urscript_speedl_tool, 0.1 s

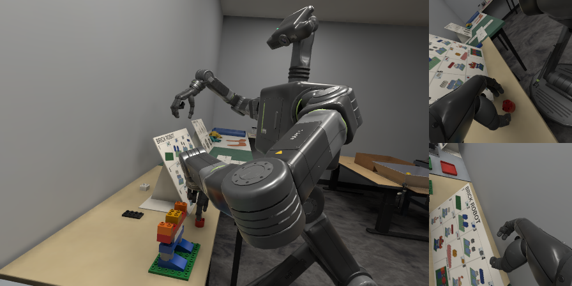R -142 54 1028, 1 100 0, -84 0 -55, 49, tips 15 14 125, 24 79 125, 6 78 125, -10 40 66, -21 39 59. L -11 344 663, 0 100 0, -12 0 -99, 49, tips 15 -15 124, 23 -79 125, 6 -78 125, -10 -40 66, -21 -39 60. Base. Camera 390, 2 16 99, 100 -10 0

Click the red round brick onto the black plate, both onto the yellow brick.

speedl(in_tool([0.008, 0.010, 0.005, 0.00, 0.00, 0.00]), a=5) # right
rq_move(124) # right
set_thumb([0.000, 0.000, 0.000]) # right
set_index([0.000, 0.000, 0.000]) # right
set_middle([0.000, 0.000, 0.000]) # right
set_ring([0.000, 0.000, 0.000]) # right
set_little([0.000, 0.000, 0.000]) # right
speedl(in_tool([-0.005, 0.010, 0.003, 0.00, 0.00, 0.00]), a=5) # left
rq_move(126) # left
set_thumb([0.000, 0.000, 0.000]) # left
set_index([0.000, 0.000, 0.000]) # left
set_middle([0.000, 0.000, 0.000]) # left
set_ring([0.000, 0.000, 0.000]) # left
set_little([0.000, 0.000, 0.000]) # left
set_base([0.000, 0.000, 0.00])
